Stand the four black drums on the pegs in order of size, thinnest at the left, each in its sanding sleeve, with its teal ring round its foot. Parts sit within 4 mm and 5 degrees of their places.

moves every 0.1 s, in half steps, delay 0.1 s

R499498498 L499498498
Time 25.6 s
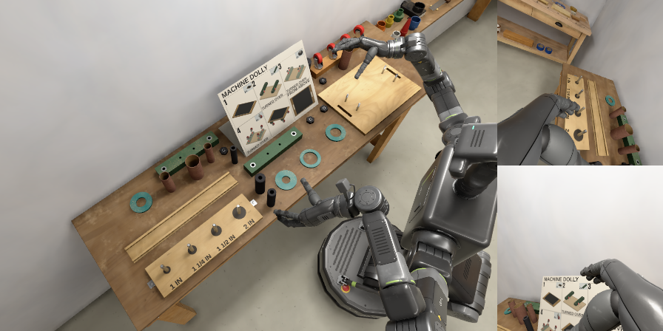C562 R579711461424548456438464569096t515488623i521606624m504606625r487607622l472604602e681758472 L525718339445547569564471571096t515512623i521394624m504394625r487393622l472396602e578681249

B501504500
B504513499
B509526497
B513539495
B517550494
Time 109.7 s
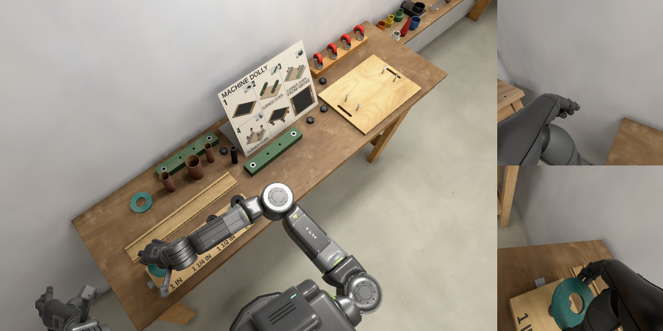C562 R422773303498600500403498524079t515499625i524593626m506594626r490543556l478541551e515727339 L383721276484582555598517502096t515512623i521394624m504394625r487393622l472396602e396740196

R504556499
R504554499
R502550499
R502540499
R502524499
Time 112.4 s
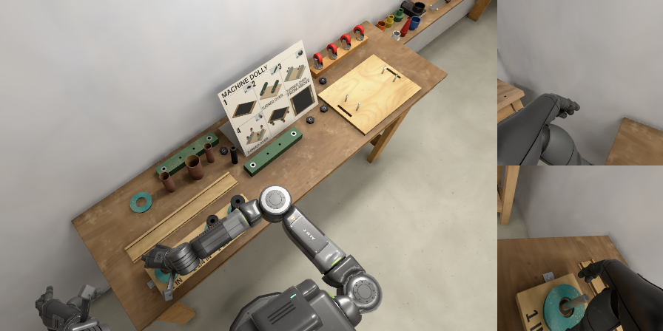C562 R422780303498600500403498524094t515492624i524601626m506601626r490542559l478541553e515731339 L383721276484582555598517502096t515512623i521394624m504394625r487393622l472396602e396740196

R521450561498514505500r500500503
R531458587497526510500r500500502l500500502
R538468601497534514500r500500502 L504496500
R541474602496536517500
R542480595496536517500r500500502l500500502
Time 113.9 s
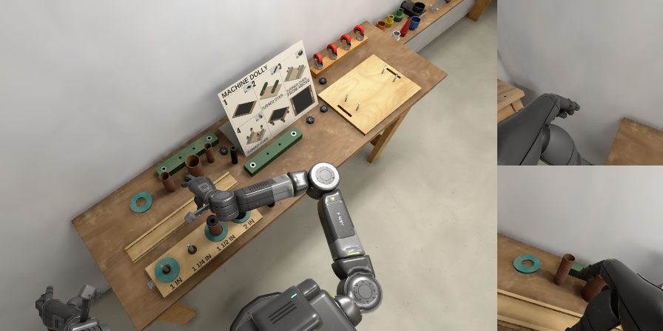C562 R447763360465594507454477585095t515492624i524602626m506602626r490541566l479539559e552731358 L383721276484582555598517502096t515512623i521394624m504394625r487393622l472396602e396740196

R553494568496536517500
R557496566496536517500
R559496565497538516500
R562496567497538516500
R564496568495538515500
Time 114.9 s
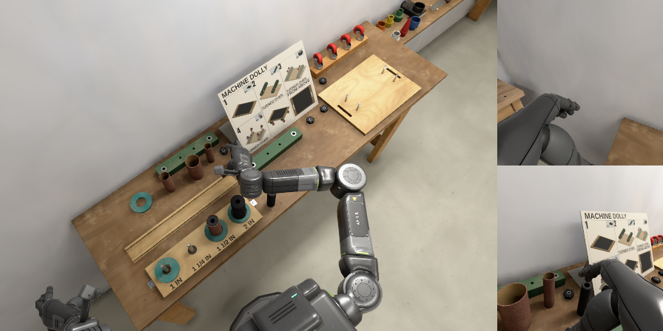C562 R476761395451583528521480596095t515492624i524602626m506602626r490541566l479539559e573737359 L383721276484582555598517502096t515512623i521394624m504394625r487393622l472396602e396740196

R556498545499518509500
R531498525500510504500
R512498508
hold
hold
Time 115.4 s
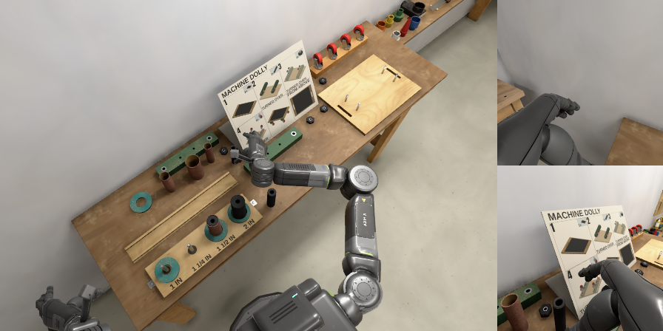C562 R488761405451580534536483592096t515492624i524602626m506602626r490541566l479539559e580738358 L384721276484582555598517502096t515512623i521394624m504394625r487393622l472396602e396740196

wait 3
R504498499
hold
hold
R493512505t500506500i500497499m501496499
R485528512t500511500i500491499m501490499
R478540515t500512500i500490500m500489500
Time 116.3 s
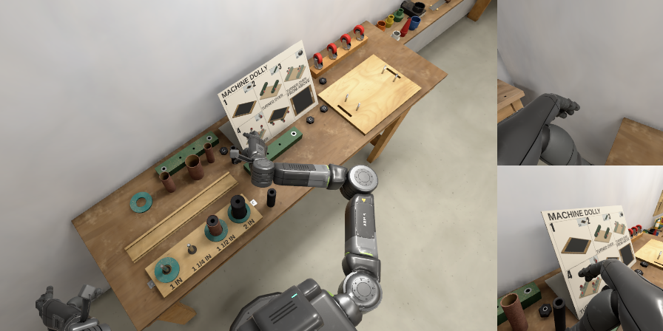C562 R487761406451580534536483592093t515493624i524600626m506601626r490541566l479539559e580738358 L384721276484582555598517502096t515512623i521394624m504394625r487393622l472396602e396740196

R476542516t500511500i500489500m500488500
R476540516t500512500i500487500m500488500
R478536515t500511500i500489500m500488500
R483526513t500504500i500496500m500495500
R490518508t500503500i500496500m500496500
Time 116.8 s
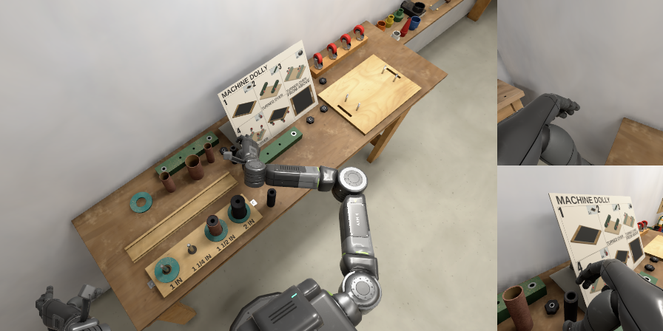C562 R481772410451580534535483592055t515512625i524582625m506582625r490541566l479539559e574742359 L383721276484582555598517502096t515512623i521394624m504394625r487393622l472396602e396740196

R497508503t500499500i500499500m500499500
Rt500504500i500497500m500497500r500500498l500500499
Rt500499500i500499500m500499500r500499500l500500501
Rt500504500i500497500m500498500r500500499l500499500
Rt500501500i500499500m500499500r500500501l500500501
Rt500505500i500494500m500495500
Rt500510500i500490500m500490500
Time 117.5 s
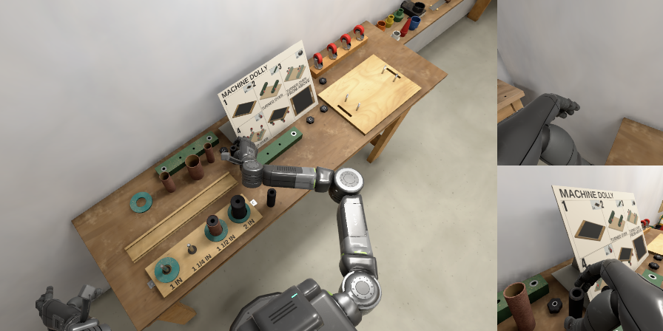C562 R479775411451580534536483592046t515516625i524577626m506577625r490540566l479539559e572744359 L383721276484582555598517502096t515512623i521394624m504394625r487393622l472396602e396740196

Rt500512500i500488500m500488500
Rt500512500i500487500m500488500
Rt500512500i500494500m500489500
Rt500499500i500499500m500495500
Rt500503499i499496499m500499499
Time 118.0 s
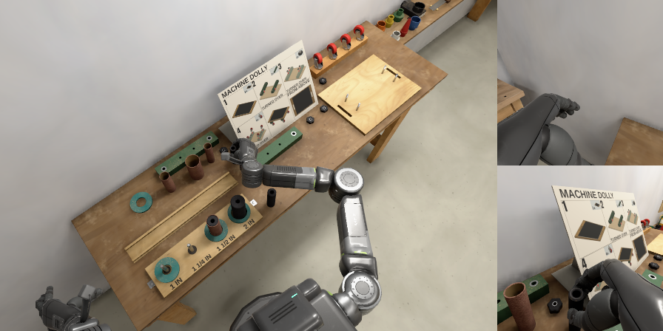C562 R479775411451580534535483592021t515528625i524564626m506563626r490540566l479539560e572744359 L383721276484582555598517502096t515512623i521394624m504394625r487393622l472396602e396740196

Rt500509497i499492498m500497498r500500498l500500498
Rt501516495i499491497m500495497r500500497
Rt501517495l501500497
R502486499i498491497m499493497r500500497
R502466499r500500497l501501497
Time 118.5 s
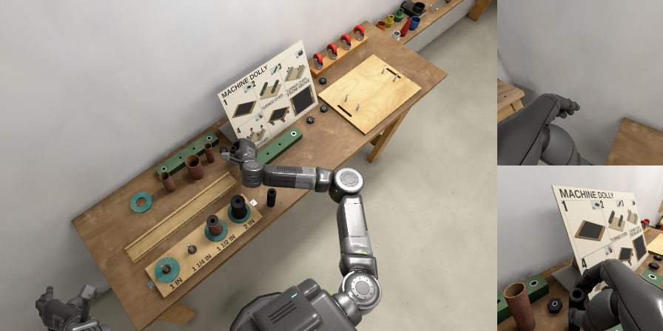C562 R479775411451580534535483592018t515529624i524562625m507562625r490540564l479539558e572744359 L383721276484582555598517502096t515512623i521394624m504394625r487393622l472396602e396740196

R496438491500496500500t502515496r500500497
R491416476500492500500
R479408455500486500500t503515496r500500497l500500498
R469416435500484500500
R459432419500480500500
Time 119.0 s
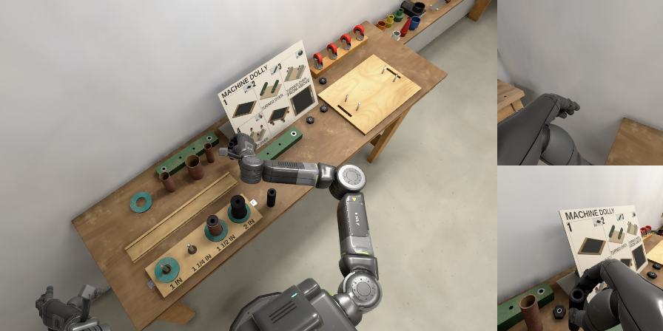C562 R477760407449580532531483593018t514529624i524562625m506561625r490540560l479540554e572737359 L384721276484582555598517502096t515512623i521394624m504394625r487393622l472396602e396740196

R455446410500478500500r500501498l500501498
R454460406499476498500
R452468403499474498500
R451476403498474501500r499501499l500501499
R450480401498474501500
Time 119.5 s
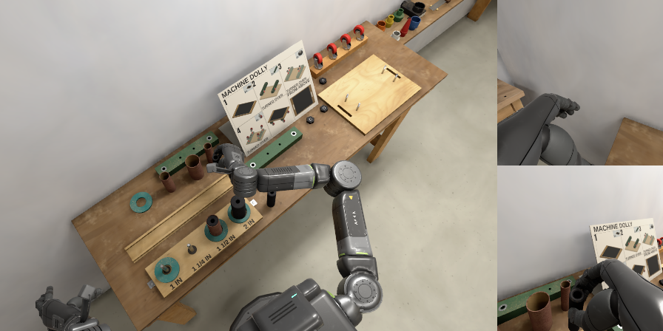C562 R465748384445581522513482598018t515529624i524562625m506561625r491541557l479541552e565731359 L383721276484582555598517502096t515512623i521394624m504394625r487393622l472396602e396740196

R450486401497472499500
R450488401499472498500r500501499
R450494401500472500500
R452496401500472500500
R452498401498472501500
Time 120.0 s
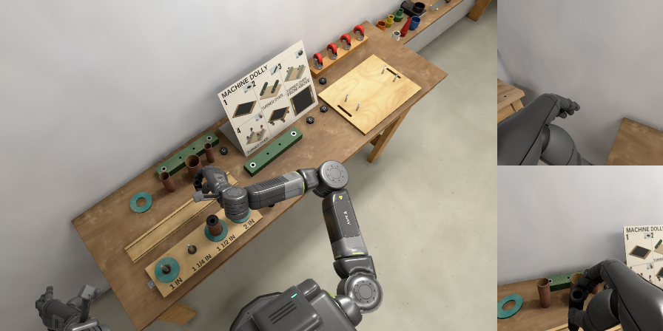C562 R452745359442581508490483598018t515529624i524562625m506561625r490542556l478542551e555729358 L383721276484582555598517502096t515512623i521394624m504394625r487393622l472396602e396740196

R450498401498472501500
R449502399500474500500
R449504399500474500500
R450506401499476498500
R451506403499476498500
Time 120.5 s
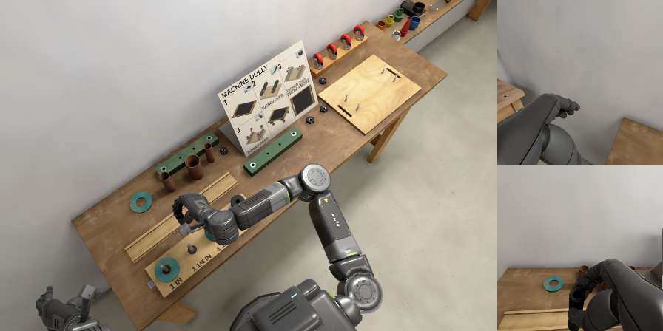C562 R439745334442582494467484593018t515529624i524562625m506561625r490542556l478542551e541728354 L383721276484582555598517502096t515512623i521394624m504394625r487393622l472396602e396740196

R450508401500478500500
R452510401498480501500
R456510412498484501500
R465508430500488500500
R479504455501492502500
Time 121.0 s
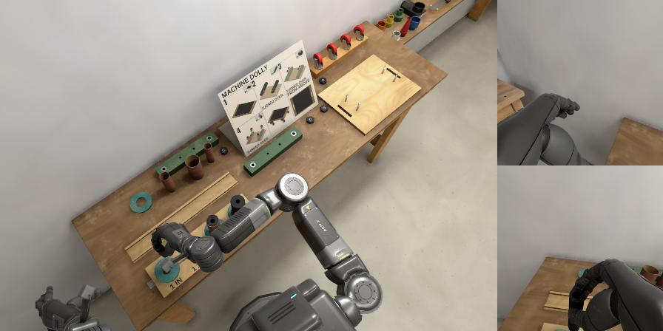C562 R426748310445582483451485586018t515529624i524562625m506561625r490542556l478542551e524728346 L383721276484582555598517502096t515512623i521394624m504394625r487393622l472396602e396740196

hold
R503498497
R504498500
hold
R502498499499500498500
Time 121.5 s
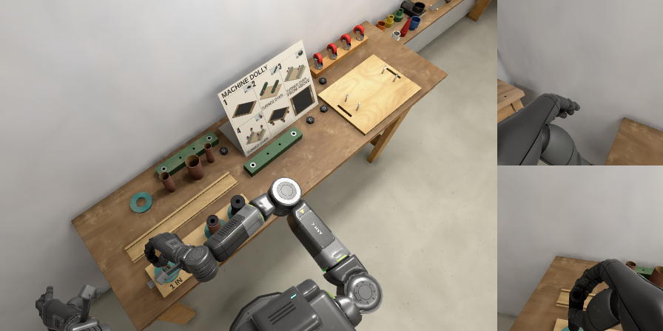C562 R423749304445582482448484584018t515529624i524562625m506561625r490542556l478542551e521728344 L384721276484582555598517502096t515512623i521394624m504394625r487393622l472396602e396740196

R503506497496500495500
R505514496495500493500
R505518496496500495500
R506520498
R504522499
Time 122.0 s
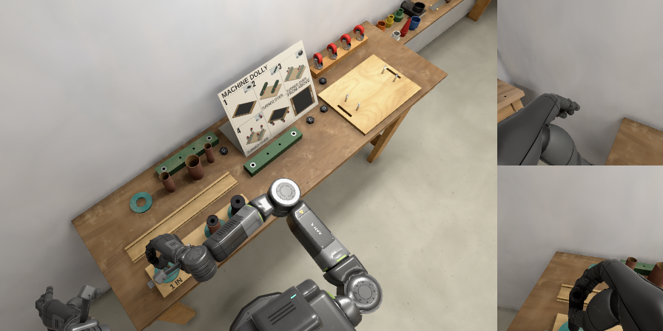C562 R423752303448583480448488584018t515529624i524562625m506561625r490542556l478542551e520729343 L383721276484582555598517502096t515512623i521394624m504394625r487393622l472396602e396740196

R504528500
R503542501
R504558499
R504562499
R504552499
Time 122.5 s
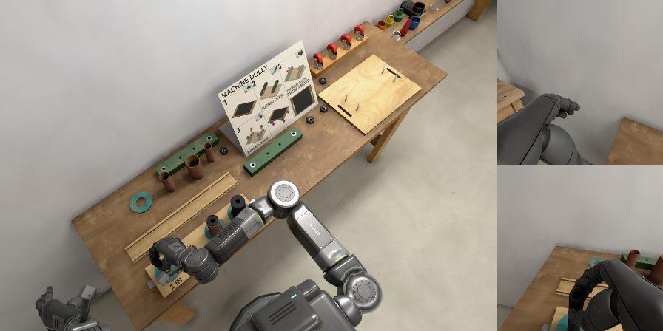C562 R423761303449583479448489584018t515529625i524562625m506561625r490542556l478542551e520734344 L383721276484582555598517502096t515512623i521394624m504394625r487393622l472396602e396740196

R502536499
R504524499
hold
hold
hold
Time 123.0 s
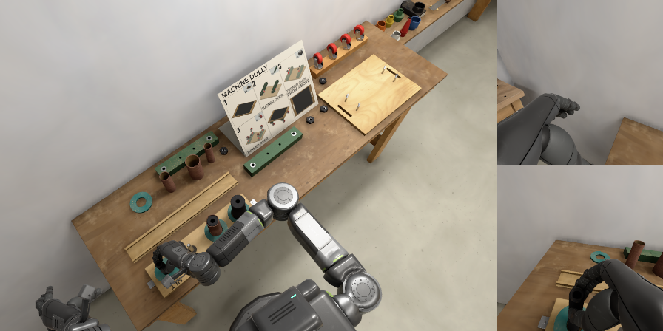C562 R423770303448583479448488584018t515529625i524562625m506561625r490542556l478542551e521739344 L383721276484582555598517502096t515512623i521394624m504394625r487393622l472396602e396740196

R502500499t501512497i499493499m500495499
Rt500504499i500498499m500498499
R502498499t500499500i500501500m500501500
R504494499t500499500
R504480499t500498500i500502500m500502500
R504462500t500498500i500502500m500502500
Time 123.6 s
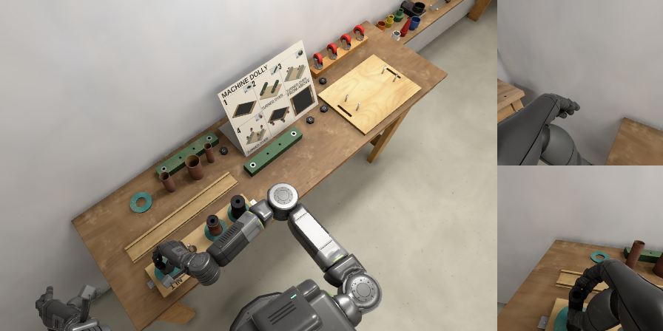C562 R423770303449583479448489584022t515527625i524564626m506563625r490542556l478542551e521739344 L383721276484582555598517502096t515512623i521394624m504394625r487393622l472396602e396740196

R508440516500502500500t500495500i500506500m500506500r500499501l500499501
R517428534500506500500t500491500i500511500m500511500r500497503
R528432564501510502500t500488500i500514500m500515500r500498506l501498505
R537448587501512502500l500499503
R543466603501516502500l501499506
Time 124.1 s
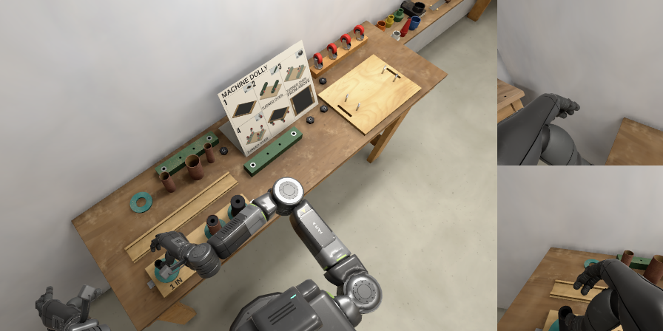C562 R426757309448583481451488586042t515518625i524575626m506574625r490540559l478541553e525732347 L383721276484582555598517502096t515512623i521394624m504394625r487393622l472396602e396740196

R545478607503518501500t500499500r500500502e561500531
R545488609503520501500r500500502l501499504
R545494607501520502500r500500502l500500502
R545498607501522504500r500500502l500500501
R545502607503522503500r500500502
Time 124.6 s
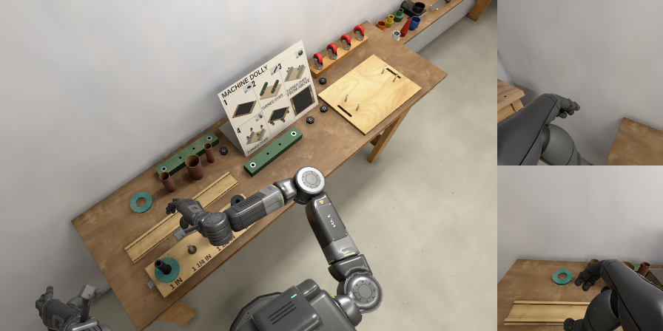C562 R436752336444583490465487593052t515513625i524580626m506580625r490540564l479539559e541731354 L383721276484582555598517502096t515512623i521394624m504394625r487393622l472396602e396740196

R545506609503522503500
R545508607501522502500
R545508607501524504500
R547508606503524503500
R547512606503522503500
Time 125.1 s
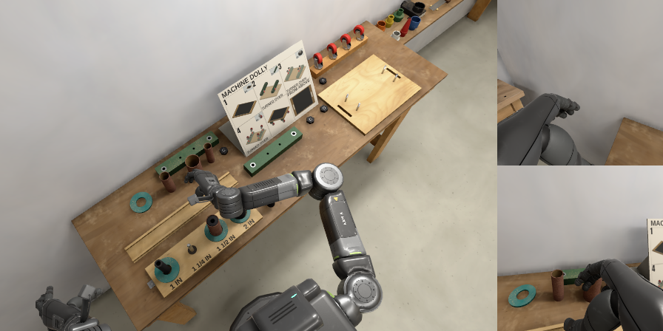C562 R446754364442581502483485597052t515513625i524580626m506580625r490540566l479539559e554733358 L383721276484582555598517502096t515512623i521394624m504394625r487393622l472396602e396740196

R545512607501520502500
R545514607501520502500
R545514607501520502500
R543516603503518503500
R543516601503516503500
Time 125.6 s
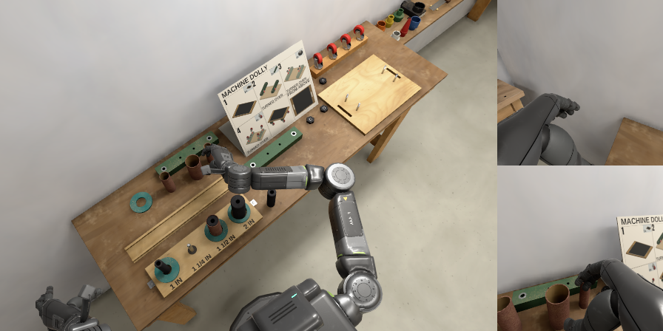C562 R457757391442580514501484599052t515513625i524580626m506580625r490540566l479539559e564736359 L383721276484582555598517502096t515512623i521394624m504394625r487393622l472396602e396740196

R536514585501512502500
R528510564501508502500
R515504535
R507500512
hold
